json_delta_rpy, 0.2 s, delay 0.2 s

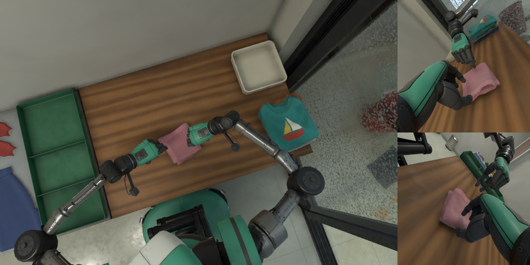R 450 -192 52, 12 19 -98, -15 97 17, 18, tips 15 24 124, 16 69 125, 7 43 73, -10 40 65, -21 39 58. L 444 -44 92, 8 -35 -93, -25 90 -36, 20, tips 15 -22 124, 15 -72 125, 7 -43 74, -10 -40 66, -21 -39 59. Base. Camera 301 -155 1164, 16 -5 -99, -32 -95 0

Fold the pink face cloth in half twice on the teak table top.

{"right": {"position": {"x": 11.1, "y": 1.2, "z": -7.0}, "rotation": {"roll": 0.4, "pitch": 2.4, "yaw": 0.9}, "grip": 0.25}}
